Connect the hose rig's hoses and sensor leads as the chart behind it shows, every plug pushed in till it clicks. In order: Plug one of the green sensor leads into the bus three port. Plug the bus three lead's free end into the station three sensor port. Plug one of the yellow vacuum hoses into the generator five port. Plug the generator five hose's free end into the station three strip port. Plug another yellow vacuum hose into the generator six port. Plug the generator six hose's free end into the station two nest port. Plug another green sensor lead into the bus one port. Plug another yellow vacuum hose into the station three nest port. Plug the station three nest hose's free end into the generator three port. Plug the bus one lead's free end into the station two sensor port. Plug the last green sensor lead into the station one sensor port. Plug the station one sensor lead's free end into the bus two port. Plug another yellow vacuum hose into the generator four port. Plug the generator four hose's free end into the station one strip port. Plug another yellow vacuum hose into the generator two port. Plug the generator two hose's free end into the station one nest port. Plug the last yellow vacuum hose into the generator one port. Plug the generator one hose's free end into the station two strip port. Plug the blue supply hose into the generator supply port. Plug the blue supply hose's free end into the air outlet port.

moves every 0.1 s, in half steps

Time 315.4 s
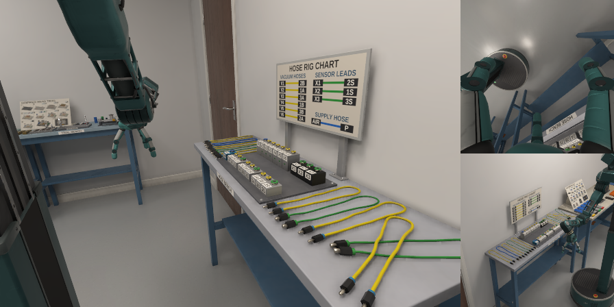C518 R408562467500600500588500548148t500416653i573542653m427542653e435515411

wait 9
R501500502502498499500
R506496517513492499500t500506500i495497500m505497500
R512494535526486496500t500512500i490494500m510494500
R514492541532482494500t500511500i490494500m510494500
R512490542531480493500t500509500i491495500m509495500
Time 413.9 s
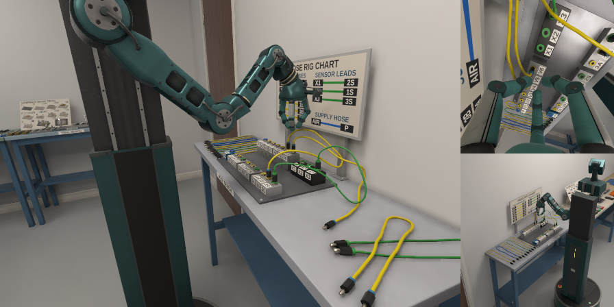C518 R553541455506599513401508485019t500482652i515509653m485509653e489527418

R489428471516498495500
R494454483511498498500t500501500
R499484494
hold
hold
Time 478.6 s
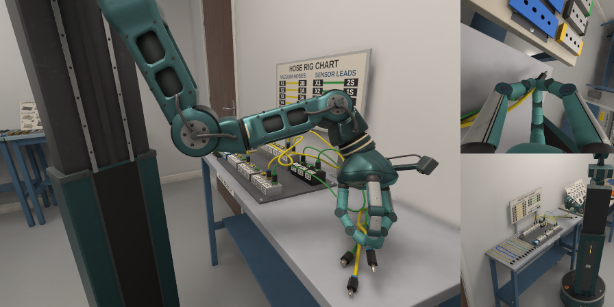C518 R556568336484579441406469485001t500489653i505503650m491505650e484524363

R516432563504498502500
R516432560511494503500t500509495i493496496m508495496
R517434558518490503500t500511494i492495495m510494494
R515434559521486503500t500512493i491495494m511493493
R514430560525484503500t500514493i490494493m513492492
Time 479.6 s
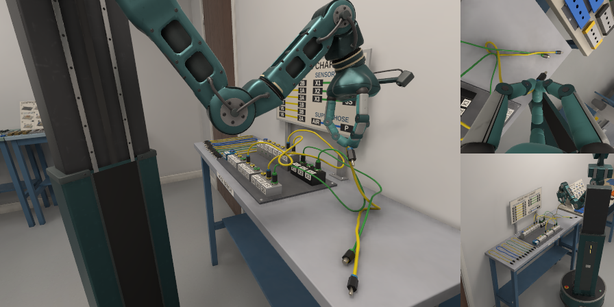C518 R561535371491595471416477451000t500490652i503502649m492505650e499516370

R465486569532482506500i489494492m514492491
R460494568532480506500t500514492
R457498567531480504500i490494493m514492492
R456500565531480504500
R459500566531482504500
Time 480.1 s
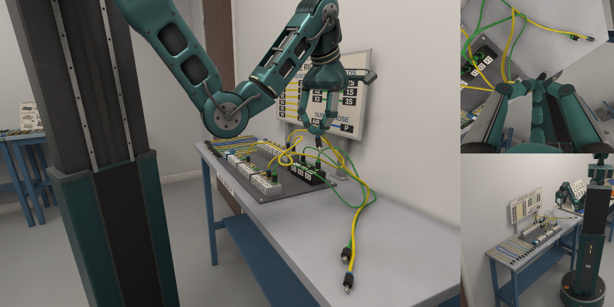C518 R551533390490600497428491431000t500490652i503502649m492505650e495518370

R457502567532482506500
R457502567532480506500
R455502568531480504500t500514493m513492492
R455500571531480504500
R452504575531480504500t500511494i493496495m511494494
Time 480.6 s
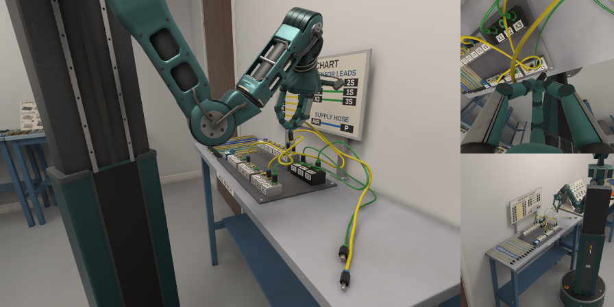C518 R539533410485596523441509419000t500490652i503501649m492505650e488522370

R452512575531480504500t500510495i495497497m509495495
R458534569529480505500t500508496i497498498m507496497
R467556556528482504500t500509496i496498498m508496496
R478572533524486504500t500510495i495497497m509495495
R490580514521490503500
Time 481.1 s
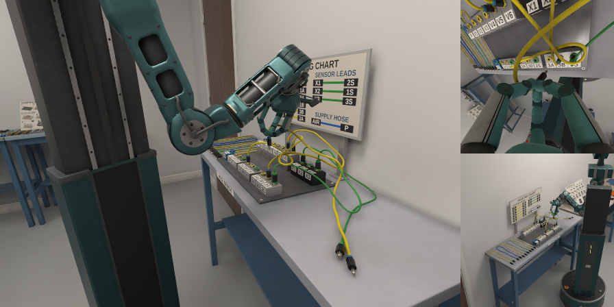C518 R529544426475587542455528415000t500490653i503501649m491505651e478525369

R494580506513494501500
R492572510506496499500t500508496i497498499m507496497
R486552518502498499500
R480534522t500507497i499499500m505497498
R488518515t500505498i501501501m503498499
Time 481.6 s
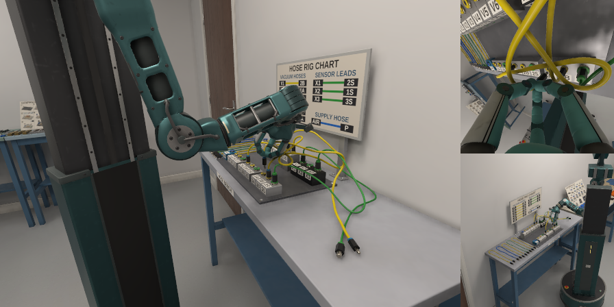C518 R525560430473584547458533416000t500490653i503502650m491505651e472527367

R496506505
hold
Rm503498499
Rt500505498i501501501m502499500
Rt500504498
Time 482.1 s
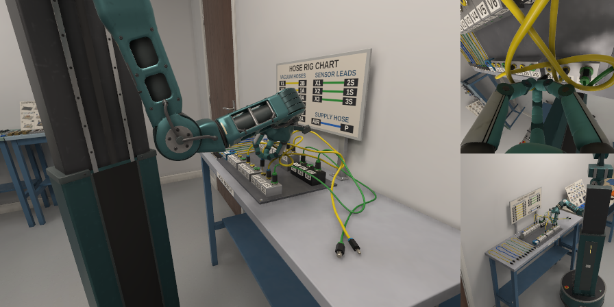C518 R525561431473584547458533416002t500489654i504503651m490506652e471527367

hold
hold
hold
Ri501501500
R499500498502502499500m501499499
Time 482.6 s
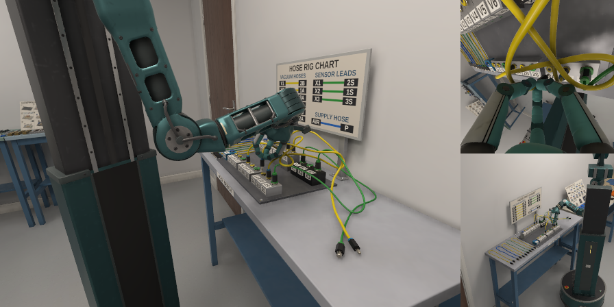C518 R525561431473584547458533416002t500489654i506503651m490506652e471527367

R498502497507506496500
R497504495513508494500m501499500
R497504495515508493500
R500504496514508492500
R500504496512508493500
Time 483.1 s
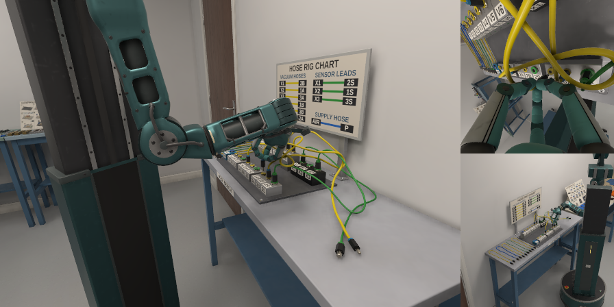C518 R525561430482580557454545423002t500489654i506503651m490506652e465528365

R498506497508508495500
R497504499505504497500i501500501
hold
hold
R500506500501500502500
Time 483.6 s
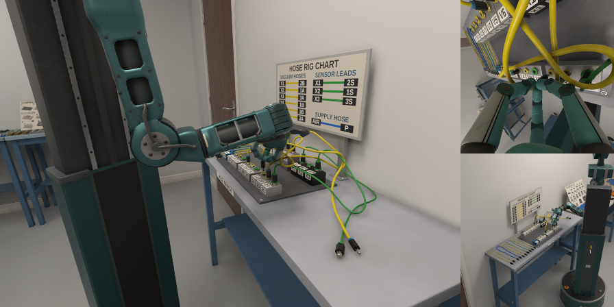C518 R525562430485578560453548426003t500489654i506503652m490506652e462529363

R501510502
R501510502
R500510500
R497510499
R497512499
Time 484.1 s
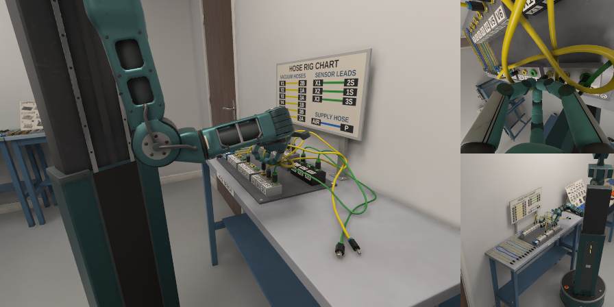C518 R525564430485578561453548426002t500489654i505503652m490506652e462528363

R497514499
R497514499
R497516499
R496518500
R496520500
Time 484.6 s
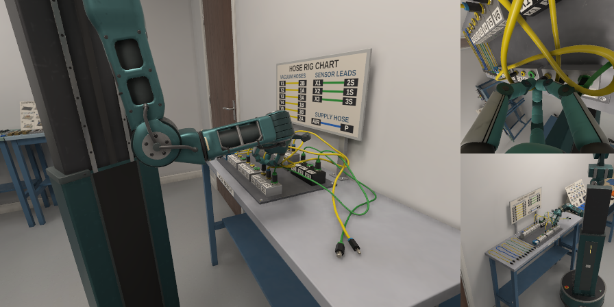C518 R526565430486578561453549426002t500489654i505503651m490506652e462528364

R494522501
hold
hold
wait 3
R491518501
R490520499
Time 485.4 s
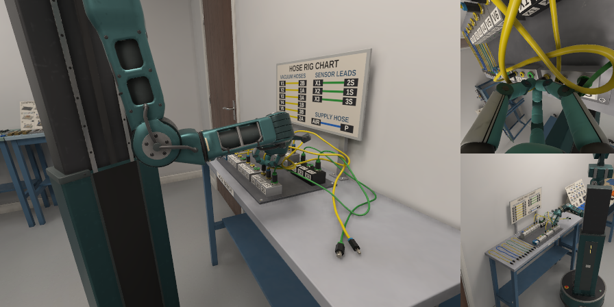C518 R526566430486578561454549426001t500489654i504502651m490506652e462528364

R488520500
R488518500
hold
hold
hold
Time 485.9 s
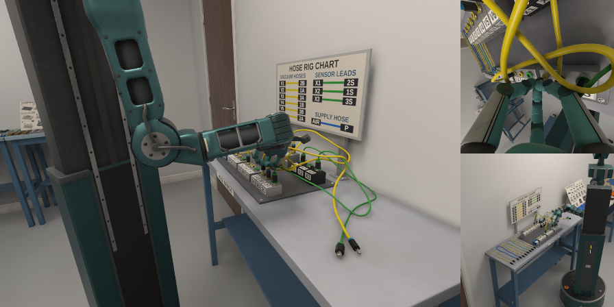C518 R526567429486579560454549426001t500490653i504502651m490506653e462529363

hold
Rt500501499i506503502
Ri507504502
Ri508504503
Ri508505504
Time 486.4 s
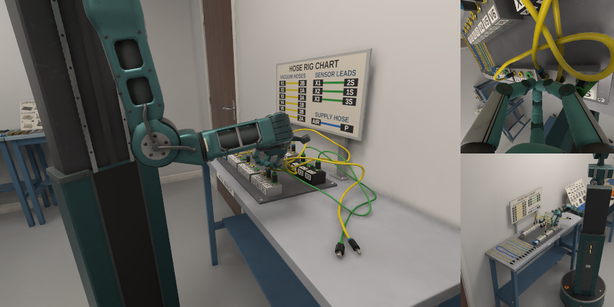C518 R525567429486579560454549426002t500489653i504503650m490506653e462528363

R491506501i509505504
R491500501500500504500t500498500i512507504m499500500
R492498503488500500500t500495500i515509504m496502500
R493500504475498494500i515509503
R494500506468496494500i514508503
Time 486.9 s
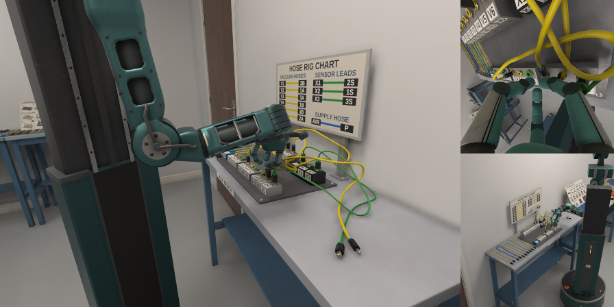C518 R524566430487584553455542421012t500485653i512507652m488507652e462529364

R495500508467496492500
R498498508466496491500
R498496508466496491500
R500492507466496491500i505503502
R500492507466496491500t500503500i501501501m502499500
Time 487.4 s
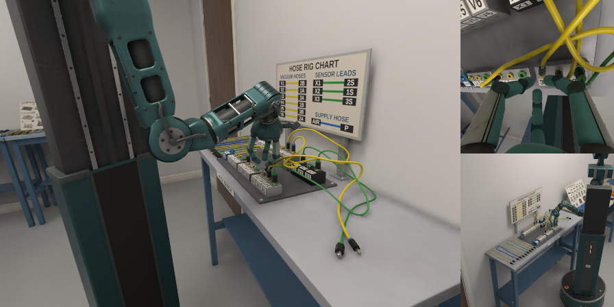C518 R524565431493597523461519410019t500484653i519511654m487508653e466528368

R500492507466496491500t500505500i494497499m504498500
R498496508468496490500i492495498
R499498506480496494500i492496499
R499500503492498498500t500502499i497499498m501499499
R500502500t500500499i496498500m501500500
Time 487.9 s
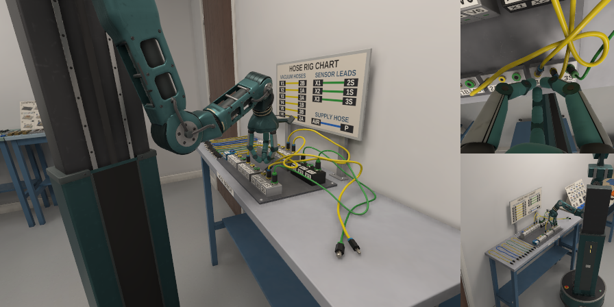C518 R524564432498600501465501406007t500490653i512507653m490506652e470526374

R499504498
R501506497t500499500i498499500
R500508500
R500514500
R500520500
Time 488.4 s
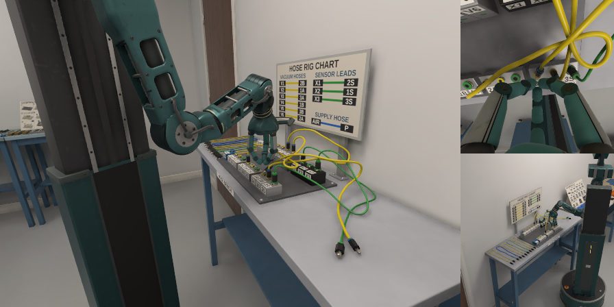C518 R524566432498600501465501406005t500489652i509505652m491505653e470527374

R499522498
R499520498
R501516497
R502512499
R501508497
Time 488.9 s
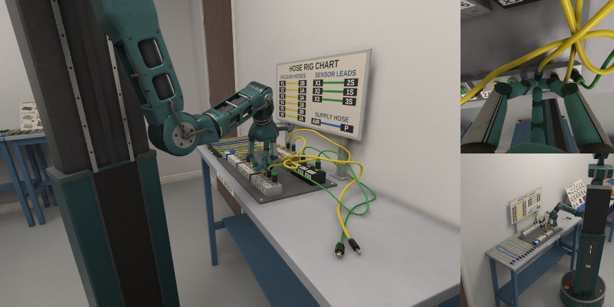C518 R524571432498600501465501406005t500489652i509505652m491505653e469527373

hold
hold
hold
R499502503i500500501
R499500506t500497500i503502501m497502500
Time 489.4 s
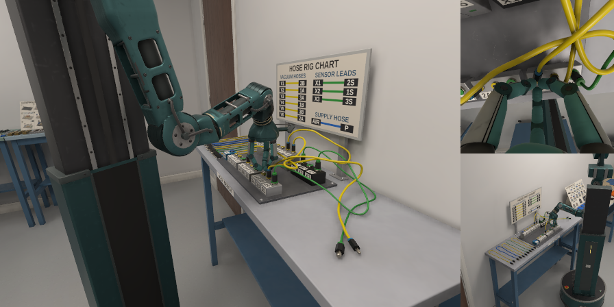C518 R524571432499600501465501406005t500489652i509505652m491505653e469527373

R499498506t500494501i507504501m494503500
R501496502t500494500i507504500
R506486494i507504500
R510472486
R514458482504500502500
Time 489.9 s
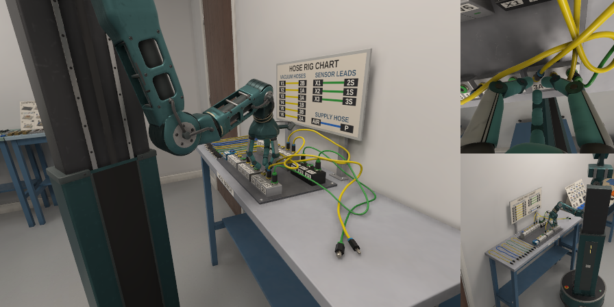C518 R524568431498600501465501406018t500483652i515509652m485509653e469527373

R517446478508500505500i504502501
R518432477511500510500
R520422476514500515500i498499500
R521416477516500514500i497498500
R520420478515500512500
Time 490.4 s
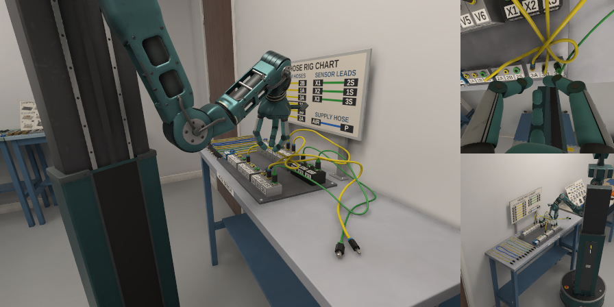C518 R529550425490599513464508407020t500482652i517510653m485509653e477525374

R512450485
hold
hold
R500500500
R500500500
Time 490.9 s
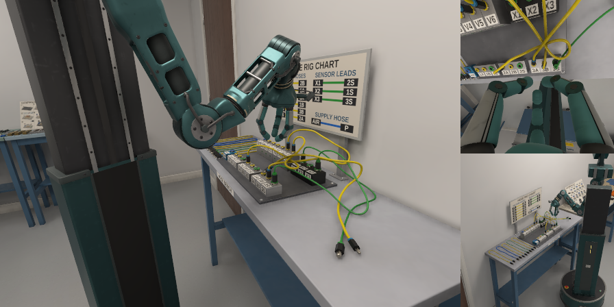C518 R531543424487598516464510407019t500482652i515509653m485509653e481524374

B500500493
B500500479
B500500463
R501500497 B500500450
B500500440
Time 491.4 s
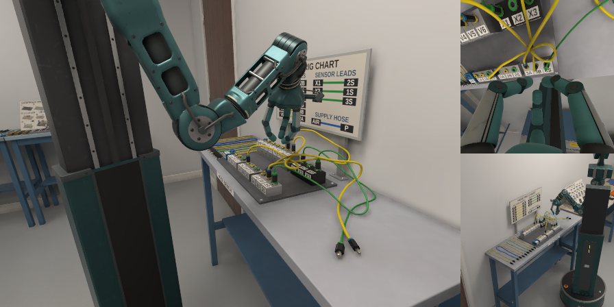C518 R534543417488598517457510410018t500482652i515509653m485509653e481524370

B500500432
R499500498 B500500427
B500500426
B500500428
B500500433
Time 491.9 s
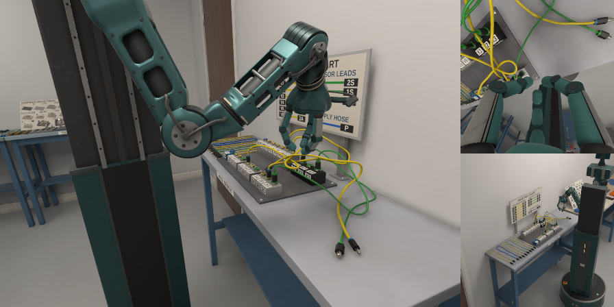C518 R542543388493598520434510426018t500482652i515509653m485509653e478524359

B500500441
B500500453
B500500467
R501500502 B500500481
B498500493
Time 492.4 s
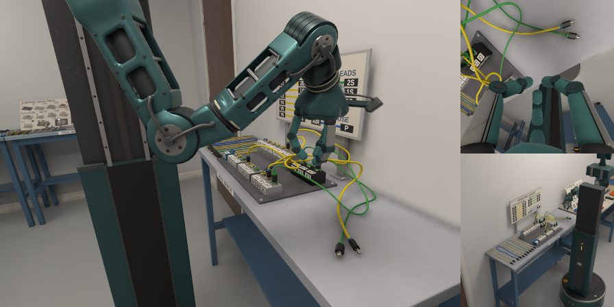C518 R543543372497598520423510437018t500482652i515509653m485509653e476524353

B491500500
R499498503 B479500502
R497498507500500500500 B467500501
B457500500
B448500500
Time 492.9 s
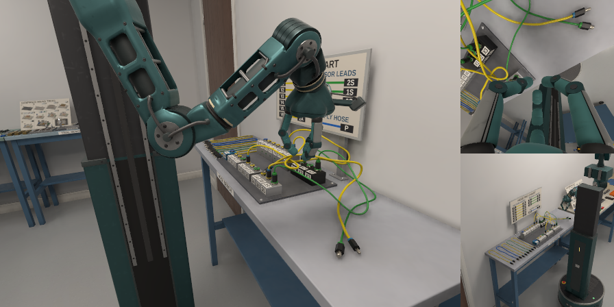C518 R539543383496598521423511437018t500482652i515509653m485509653e471524365

B441500501
B437500501
B434500500
B433500500
B434500500
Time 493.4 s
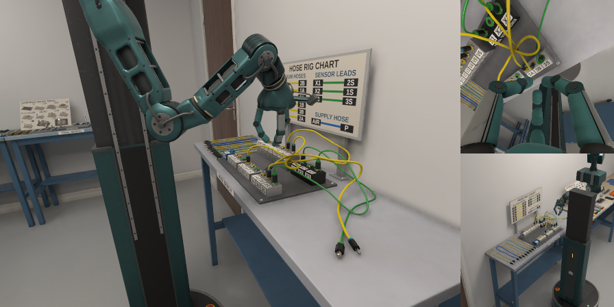C518 R527543416496598521423510437018t500482652i515509653m485509653e460524397

B438500500
B443500500
B451500501
B461500501
B472500500
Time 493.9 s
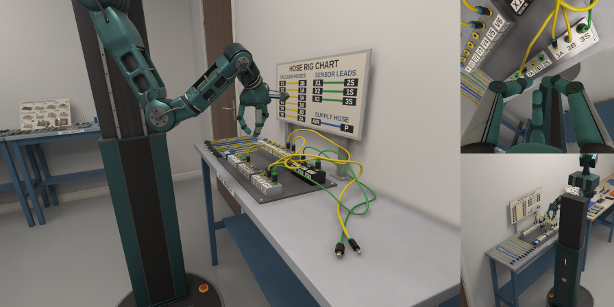C518 R517543443497598520423510437018t500482652i515509653m485509653e450524424

B483500500
hold
hold
hold
hold
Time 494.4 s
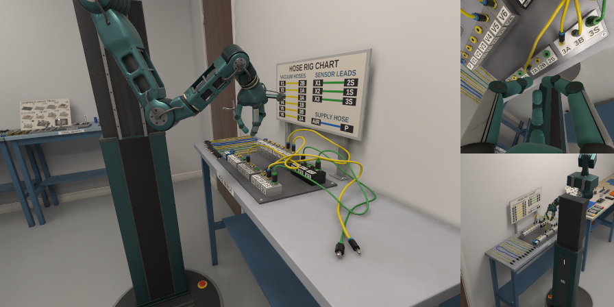C518 R516543446496598521423510437018t500482652i515509653m485509653e449524428

hold
hold
hold
hold
hold
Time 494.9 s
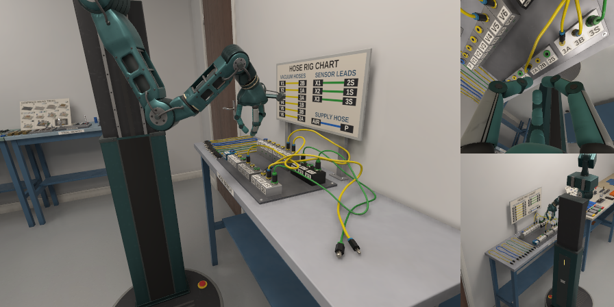C518 R516543447496598521423510437018t500482652i515509653m485509653e449524428

R502500496495494496500
R503500498487490491500
R504500500482486490500
R504500500479482489500
R507500496477480486500
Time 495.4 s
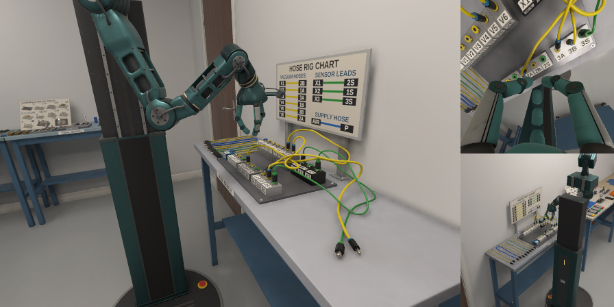C518 R517543446502600509431508428018t500482652i515509653m485509653e449524429

R506500494476478484500
R504500495474476485500
R505500497475476487500
R505500497475476487500
R505500497475476487500
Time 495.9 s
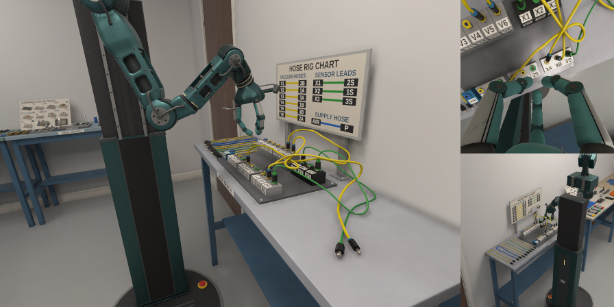C518 R519543444515598488448498415018t500482652i515509653m485509653e447524432

R503502498476474489500
R502502496476474489500
R504502495476474489500
R505500497475474490500
R503500498476474491500
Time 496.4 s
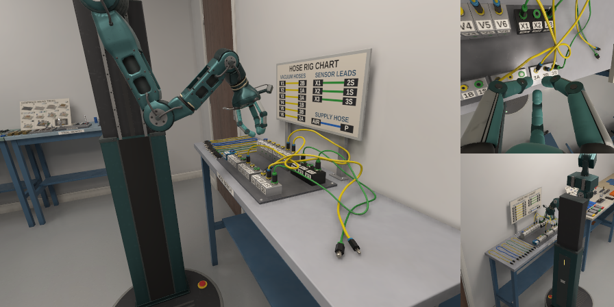C518 R521543442530591472469481407018t500482652i515509653m485509653e444525434

R502502496478474490500
R504502495478474490500
R504502495477474493500
R502502496477472493500
R502502496477472493500
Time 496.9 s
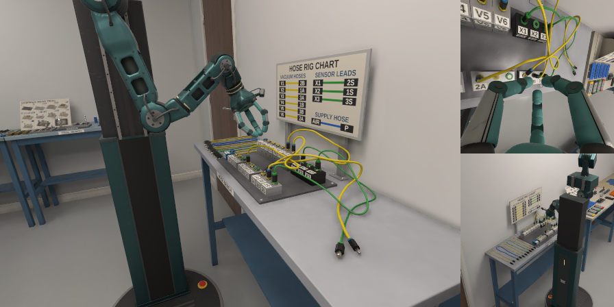C518 R522544441545581463490463408018t500482652i515509653m485509653e440526434

R502502496477472493500
R502502496478472495500
R502502496478472495500
R504500495476472496500
R504500495476470496500
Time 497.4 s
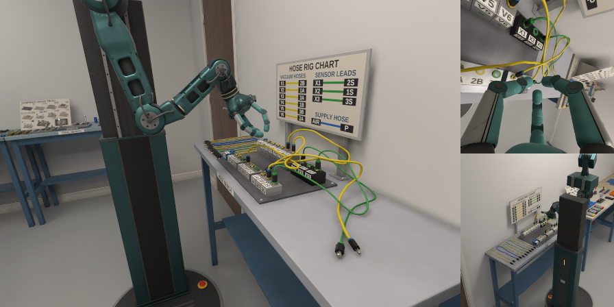C518 R523544440559570460511444418018t500482652i515509653m485509653e436527434

R504502495479470497500
R502502496479472497500
R504502495479472497500
R504500495478470499500
R503502493478470499500
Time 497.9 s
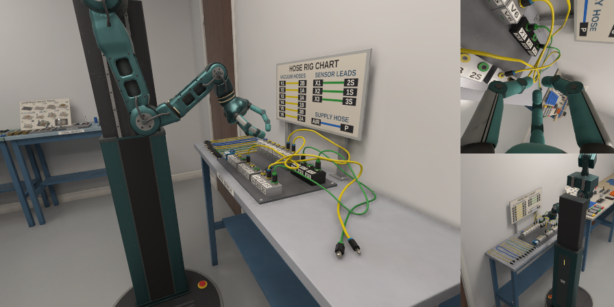C518 R525544439571561466530429437018t500482652i515509653m485509653e433528433

R501502494479470501500
R504502495479470501500
R504500495479470501500
R503502493479470501500
R503500493479470501500
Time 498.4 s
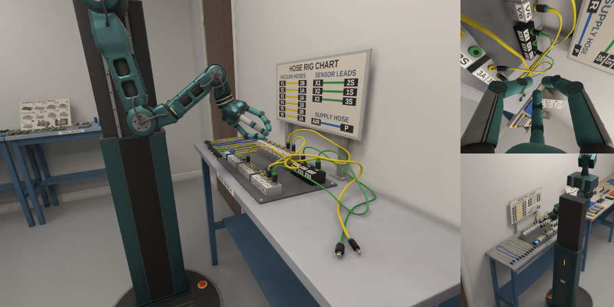C518 R526544438580556476545419462018t500482652i515509653m485509653e430528432

R504500495480470503500
R504500495480470503500
R506502494482468504500
R503502493482468504500
R505500492480470503500
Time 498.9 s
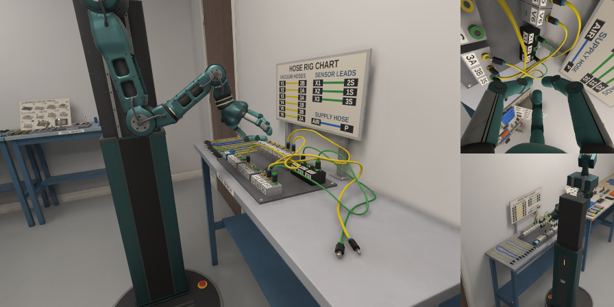C518 R527544437583555490554417492018t500482652i515509653m485509653e431528432

R504500495480470503500
R504500495482468502500
R504502495482468502500
R506502494480468503500
R506500494480470503500
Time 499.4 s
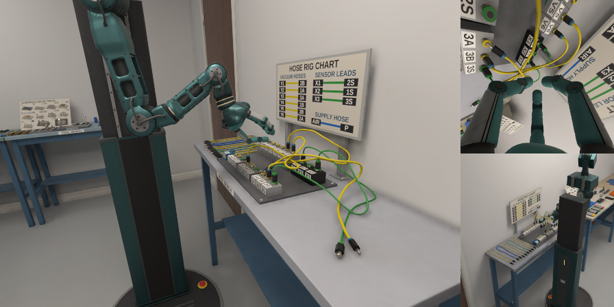C518 R528545436583556504555418519018t500482652i515509653m485509653e432528431

R506500494482470504500
R506500494482470504500
R506500494480468505500
R504500495480470505500
R504500495480470505500
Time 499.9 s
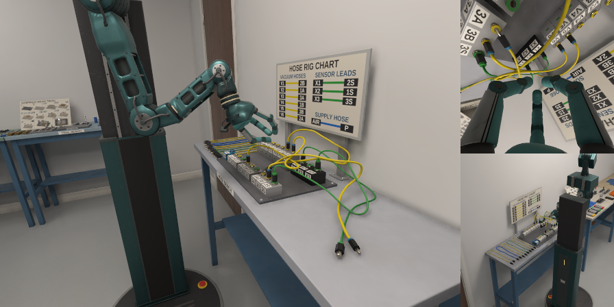C518 R529545434576562518547428551018t500482652i515509653m485509653e435527431

R506500494480470505500
R507502496481470507500
R507502496482470509500
R506500494480470510500
R507500496480470510500
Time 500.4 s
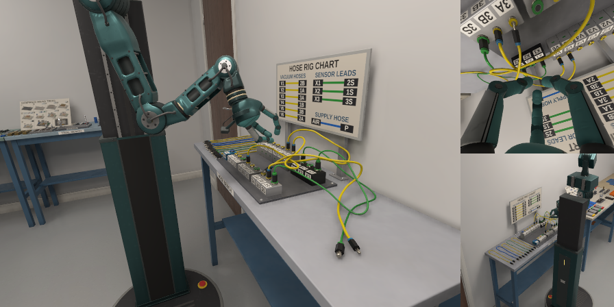C518 R531545433565571526534442574018t500482652i515509653m485509653e441526430

R505500497480472510500
R505500497480472510500
R507502496481472512500
R507500496481472512500
R507502496481472514500
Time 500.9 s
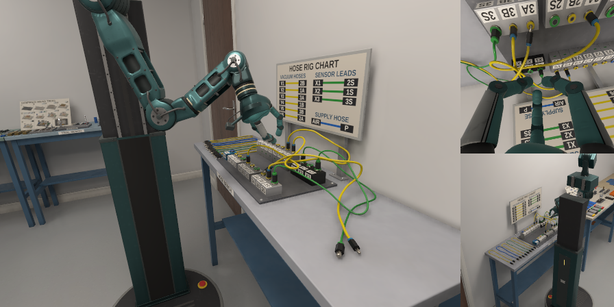C518 R532546432550582528517459590018t500482652i515509653m485509653e448524431

R507502496482472516500
R507502496482472516500
R505502497483472518500
R508502497483474518500
R508502497484474519500
